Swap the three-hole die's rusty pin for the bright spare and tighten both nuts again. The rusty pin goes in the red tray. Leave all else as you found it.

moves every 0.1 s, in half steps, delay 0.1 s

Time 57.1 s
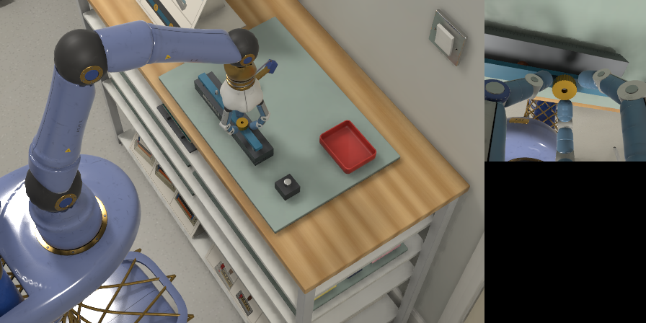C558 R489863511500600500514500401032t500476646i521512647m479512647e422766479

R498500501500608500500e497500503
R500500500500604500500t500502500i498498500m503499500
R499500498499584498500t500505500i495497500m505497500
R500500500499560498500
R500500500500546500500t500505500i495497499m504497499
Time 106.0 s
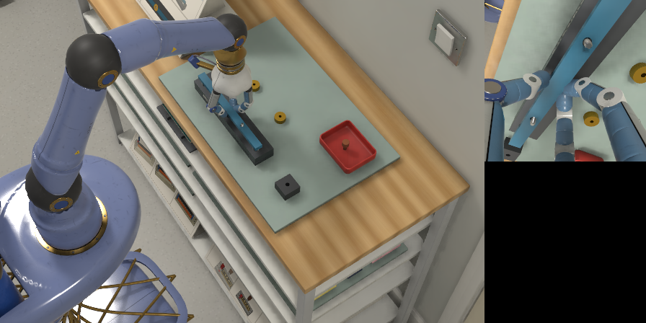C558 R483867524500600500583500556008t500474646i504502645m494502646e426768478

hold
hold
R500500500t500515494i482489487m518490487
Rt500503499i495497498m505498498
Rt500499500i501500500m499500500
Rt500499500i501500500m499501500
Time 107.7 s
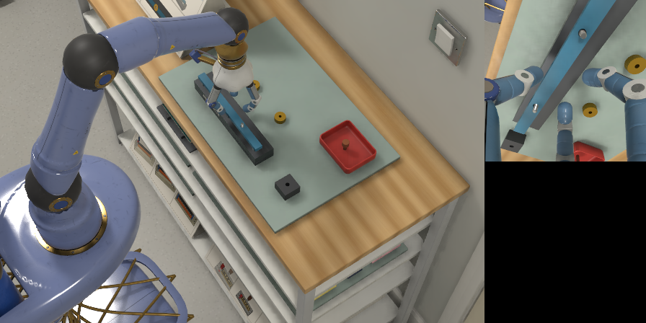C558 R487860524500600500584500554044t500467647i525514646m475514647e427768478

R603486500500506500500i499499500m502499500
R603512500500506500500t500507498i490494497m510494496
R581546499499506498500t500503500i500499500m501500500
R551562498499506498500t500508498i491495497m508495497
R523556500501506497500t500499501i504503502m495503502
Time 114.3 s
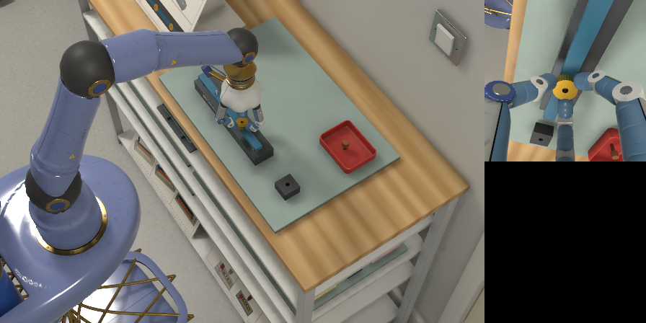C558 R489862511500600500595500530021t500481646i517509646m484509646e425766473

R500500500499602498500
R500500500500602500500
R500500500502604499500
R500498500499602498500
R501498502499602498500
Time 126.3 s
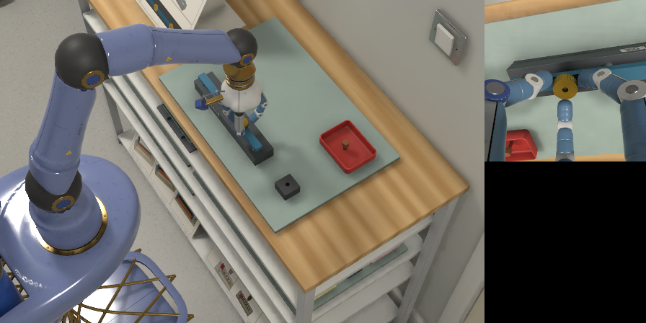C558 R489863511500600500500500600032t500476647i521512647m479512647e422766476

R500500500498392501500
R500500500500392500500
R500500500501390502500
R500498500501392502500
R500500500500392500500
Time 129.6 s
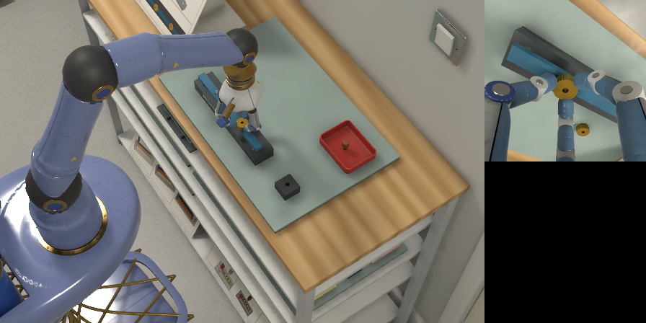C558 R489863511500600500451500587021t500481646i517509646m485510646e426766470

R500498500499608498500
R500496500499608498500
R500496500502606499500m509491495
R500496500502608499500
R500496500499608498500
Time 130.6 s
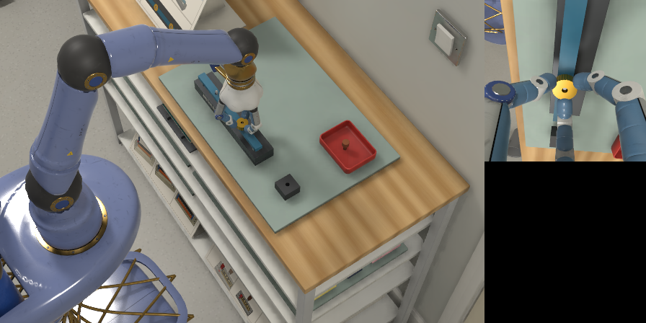C558 R489863511499600500600501507021t500481646i516509646m484509646e423766476

R500496500499608498500
R500498500499608498500
R500496500499608498500
R500496500500606500500
R500498500500608500500
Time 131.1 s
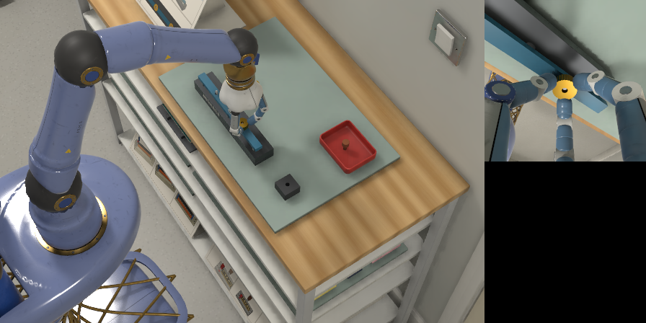C558 R489863511500600500559500419021t500481646i516509646m483509646e422766478

R498496501499608498500
R498496501499608498500
R500498500499608498500
R500498500499608498500
R500496500499606498500
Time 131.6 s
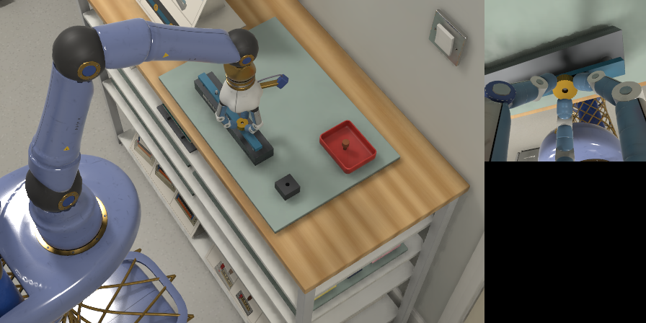C558 R489863511500600500463500407021t500481646i516509646m484509646e421766481

R500496500500580500500
R500496500500556500500
R500496500499544498500
R500498500500544500500t500507497i493496497m506494496e492502514
R500498500500540500500t500505498i495497498m505495497e482508543
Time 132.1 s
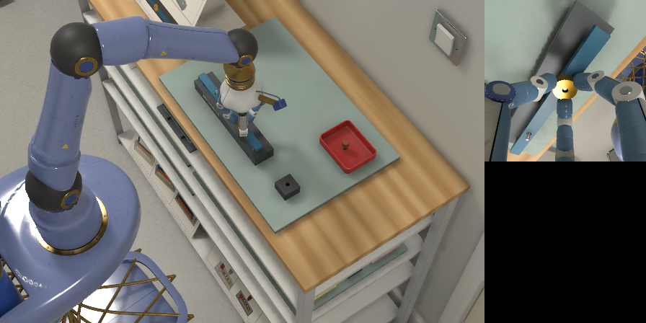C558 R489863511500600500413500451021t500481646i516509646m484509646e419766484

R500498500500528500500t500502499i498499499m502498499e478508549
R498496501500510500500t500499500i501500500m501500500
R500498500500462500500t500499500m499501500e496502506
R500498500500416500500t500498500i501501500m498501500
R500500500500394500500t500498500i502501500m498501500
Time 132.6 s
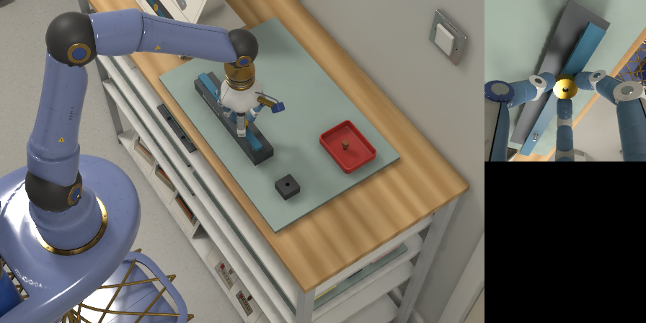C558 R489863511500600500417500445025t500480646i518510647m482509647e416768490

R499500498500392500500t500497500i502501499m497502500
R500500500500392500500
R500498500500390500500i502501500
R502500499500390500500t500499500m499501500
R500500500501392502500
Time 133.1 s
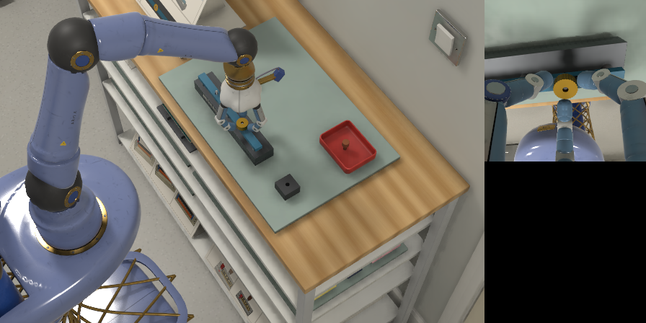C558 R489863511500600500503500400031t500476647i520512646m479511647e418767486

R500498500501392502500
R500498500501392502500
R500500500500390500500
R500500500500392500500
R499500498501392502500
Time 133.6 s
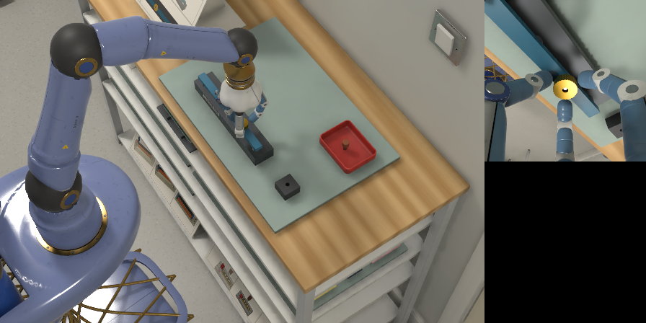C558 R489863511500600500586500449032t500476647i521512646m479512647e419766483

R499500498501390502500
R500500500500392500500
R500500500500392500500
R500498500501392502500
R500498500499390503500
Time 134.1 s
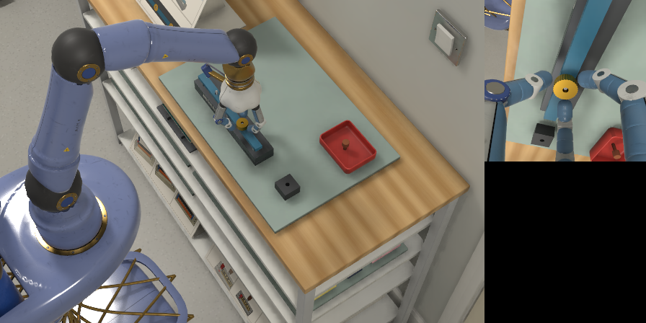C558 R488863511500600500588500547032t500476647i521512646m479512647e421766480

R500500500498392501500
R500500500500392500500
R500500500501392502500
R500500500501390502500
R500500500501392502500
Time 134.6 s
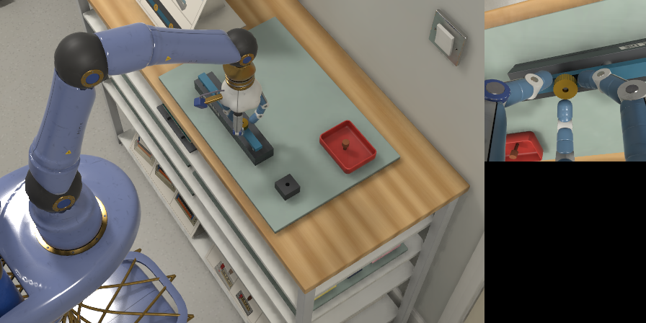C558 R488863511500600500506500600032t500476647i521512646m479512647e422766477

R500500500500392500500
R500500500500390500500
R500498500500390500500
R500498500500392500500
R500500500498392501500
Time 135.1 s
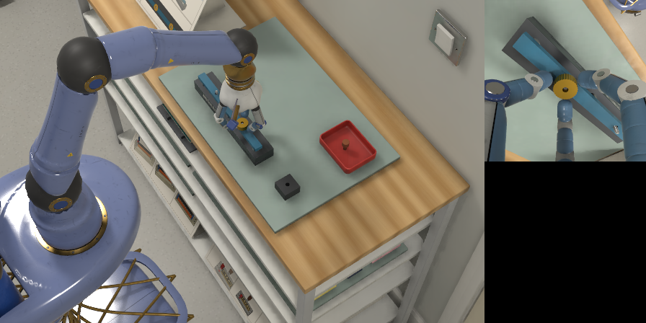C558 R489862511500600500419500558032t500476647i521512646m479512647e423766475

R500500500499390503500
R500500500501396502500t500503500i498499500m503499500
R500500500500422500500t500505500i496498500m505498500
R500500500500448500500
R500500500500460500500t500505500i496498500m504497500
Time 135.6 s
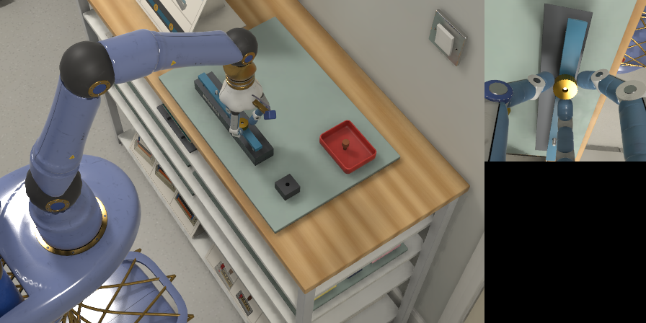C558 R489862511500600500403500475026t500479647i519511647m482511647e425766472

R500502500500462500500t500502499i498499499m503498499e508502488
R500502500499460503500t500505498i493496497m508496496e526506462
R500502500501468502500t500507496i491494495m510495494e533510451
R502498499m510496495
R500498500499496498500t500508497i491493495m511495495
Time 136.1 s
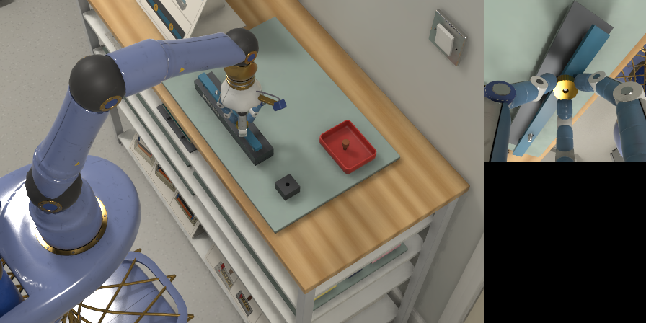C558 R489863511500600500416500446021t500481646i516510646m483509646e429767466

Rt500506497i493494496m510496495
Rm509496496
R500498500502522499500
R500498500502562499500t500506498
R500498500500594500500
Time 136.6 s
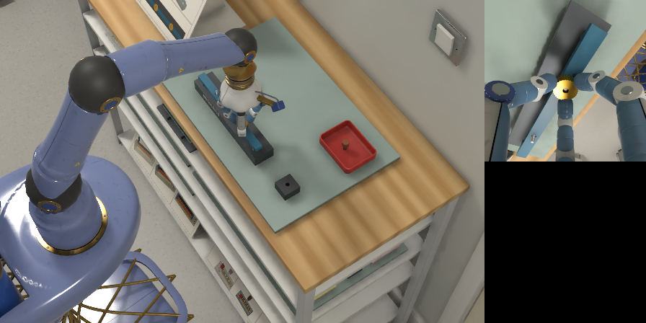C558 R488863511500600500410500456021t500481646i517509646m484510646e429767465

R502498499500606500500t500507497i491495495m510495495
R499498498499610498500t500508497i489494495m511494495
R499498498499608498500t500509496i487494494m512492494
R500498500499610498500
R500498500501608497500i488494494
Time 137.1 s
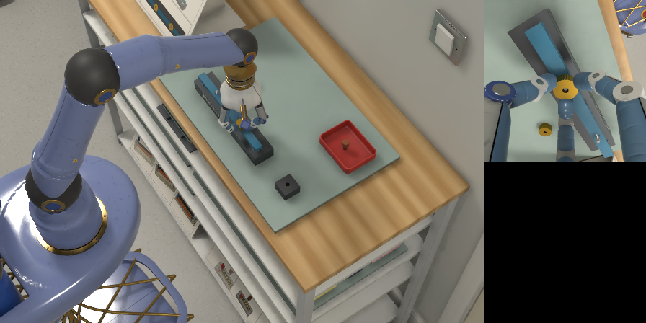C558 R489863511500600500420500560021t500482646i517509646m485510646e427766469

R500498500501608497500
R499498498500608500500
R500498500500608500500
R500498500500608500500
R500498500499608498500
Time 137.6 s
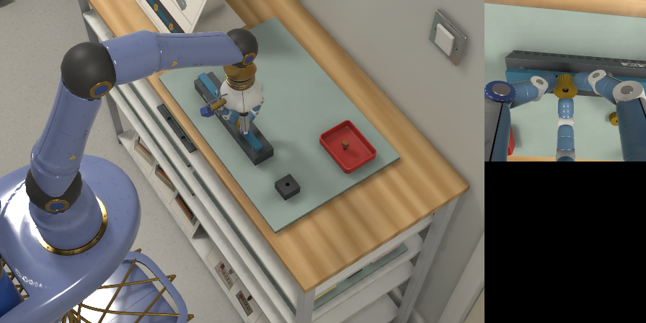C558 R489863511500600500497500600021t500481646i517509646m485510646e425766472

R500498500499608498500
R498498501501608497500
R500498500502608499500
R500498500500608500500
R500498500499608498500i487495494m511492494
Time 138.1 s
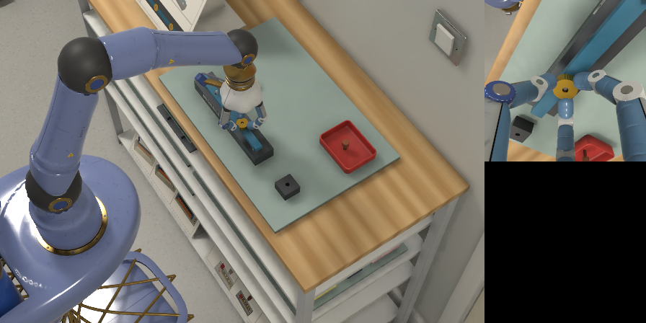C558 R489863511500600500588500547021t500481646i517509646m485509646e424766475

R500498500499608498500
R500496500499606498500
R500498500499608498500
R500498500501608497500
R500498500502608499500
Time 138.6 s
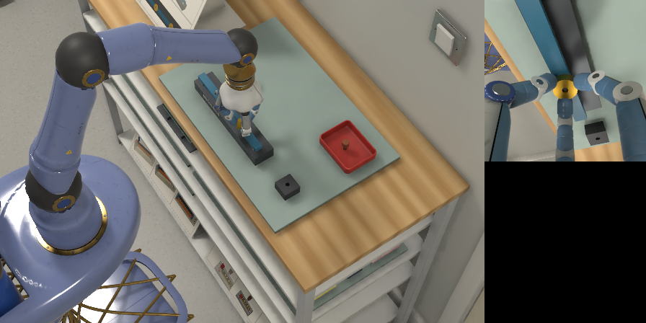C558 R489863511500600500587500450021t500481646i516509646m484509646e422766478

R500498500500608500500
R500498500499608498500
R500498500499606498500
R500496500499606498500
R500498500499608498500
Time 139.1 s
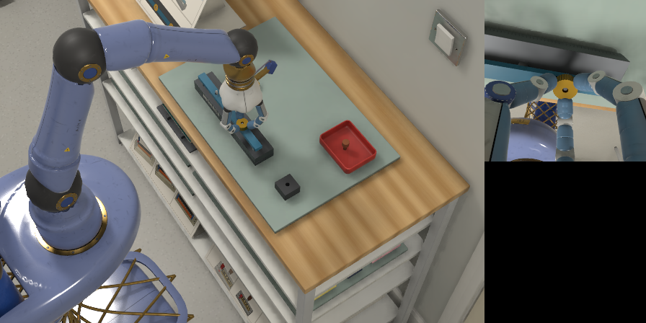C558 R489863511500600500514500401021t500481646i516509646m484509646e421766480

R500498500499608498500
R500498500500608500500
R500498500500596500500
R500496500499572498500e497498499
R500496500499552498500
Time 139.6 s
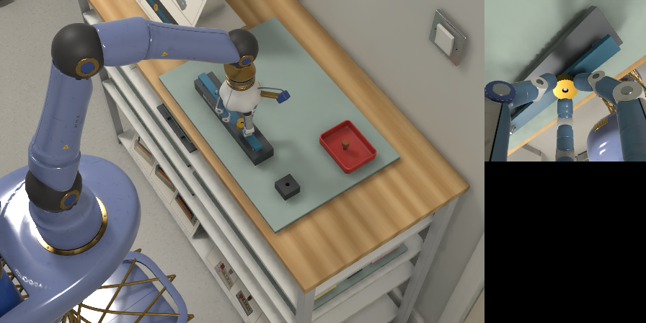C558 R489863511500600500428500430021t500481646i516509646m484509646e420766483

R500498500500544500500t500508496i491495495m510494494
R499500498501544502500t500506497i493496497m508495496e486506535
R499498498500538500500t500503499i496498499m504497498e476510554
R498496501499522498500t500501500i500501500m501500500e478510545
R500496500500488500500t500499500i500501500m499500500
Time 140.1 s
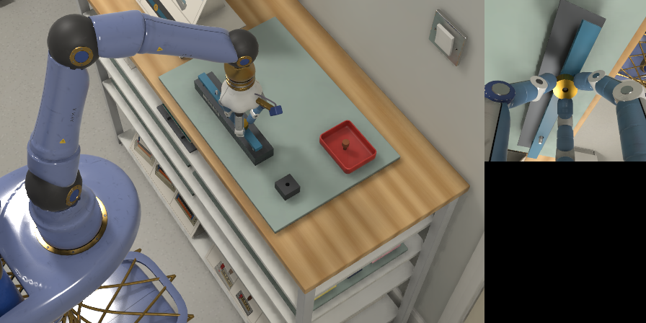C558 R489863511500600500407500463023t500480646i518509646m484509646e416768490

R500498500500440500500t500499500i501501500m498501500
R500500500500408500500t500498500i501501500m498501500
R500500500500398500500t500497500i502501500m498502500
R500500500500396500500
R500498500500396500500m498501500
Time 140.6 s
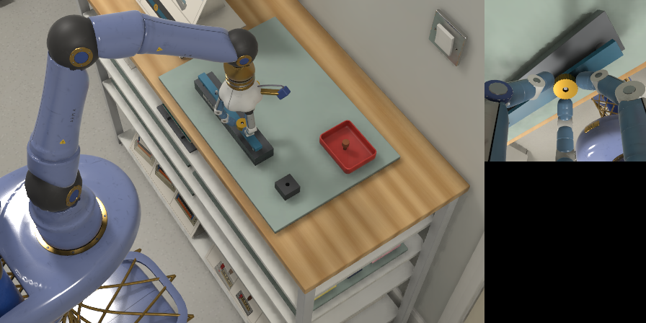C558 R489863511500600500450500413028t500478647i519511646m481511647e417767488

R500498500501398502500t500499500i501500500m498501500
R500500500501396502500i501500500
R501500497500396500500t500499500
R499500498500398500500i501501500
R500500500501400502500
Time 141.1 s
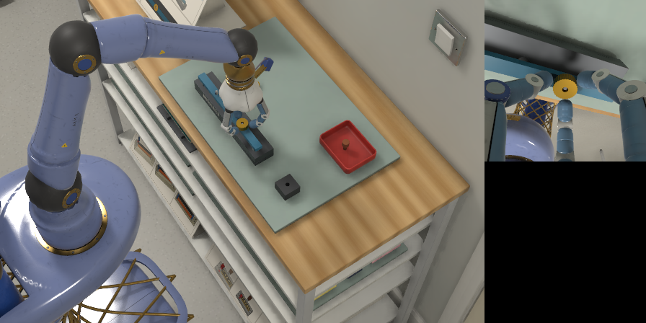C558 R489863511500600500543500410032t500476647i520512647m479512647e419766484

R500500500501396502500
R500498500501396502500
R500498500500396500500
R500500500500398500500
R500500500501398502500
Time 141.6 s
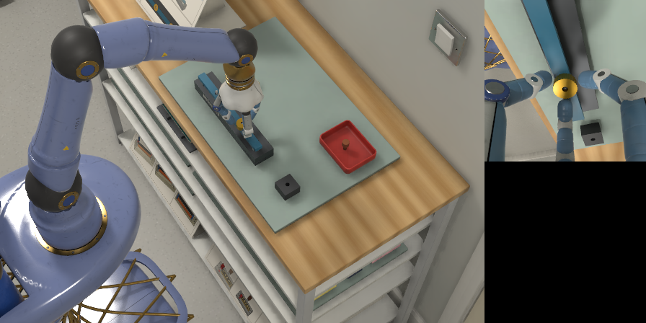C558 R489863511500600500599500484032t500476647i521512647m479512647e420766481

R500500500501398502500t500505500i496497500m505497500
R500500500500396500500
R500500500500418500500t500505500
R500500500500462500500t500501500i499500500
Rt500504498i494497497m507497497
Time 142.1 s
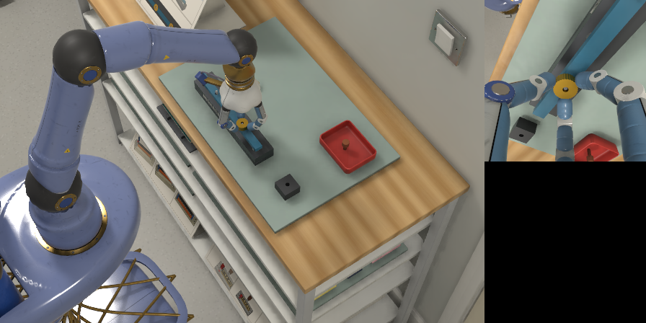C558 R489863511500600500578500562025t500480647i518510647m482510647e421766479

Rt500508496i489493494m511494494
Rt500511495i486491493m514493492
hold
R500498500500502500500t500512495i485491492m516492492
R500498500500516500500t500518490i477486485m524488485
R500498500500536500500t500519490i476485484m525487484
R498498501500566500500t500519490i475485484
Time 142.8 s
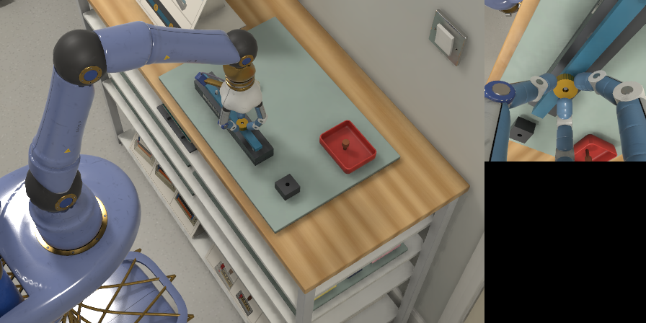C558 R489863511500600500581500559021t500481646i517509646m484508646e421766479

R500498500500590500500i475486484
R499498503500582500500i474488484m522485484
R499496503500562500500
R500498500500554500500
R500498500499552498500i474490484m522483484
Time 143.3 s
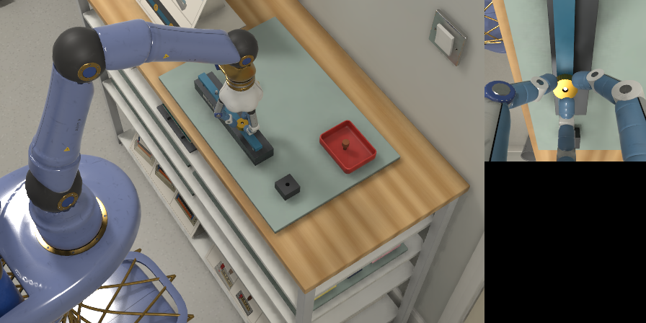C558 R489863511500600500600500498020t500482645i517507646m486510646e421766481

R500498500499550498500
R500498500500550500500t500513494i480494490m515486490
R500496500500550500500i481495491m514487491
R500498500500550500500
R500498500500552500500m515487490
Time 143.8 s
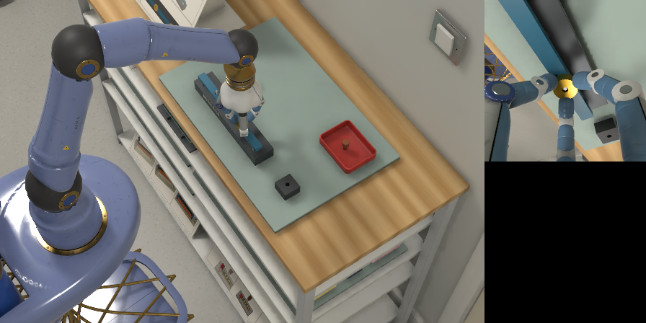C558 R489863511500600500588500452020t500482646i517508646m485510646e420766482

R500498500499552498500
R500498500499550498500
R500498500500550500500t500515492i478494488m517485488
R500498500500552500500t500517491i475492486m519482486
R500498500500550500500t500519490i473491484m521481484
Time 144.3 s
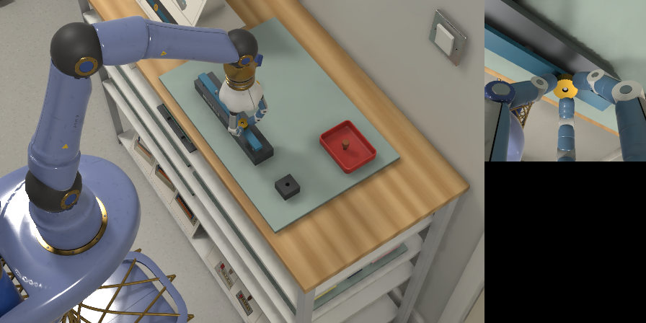C558 R489863511500600500556500417020t500482646i517508646m485510646e420766483

R500498500500536500500m521480483
R500498500499524498500i473492484
R500500500500490500500
hold
hold
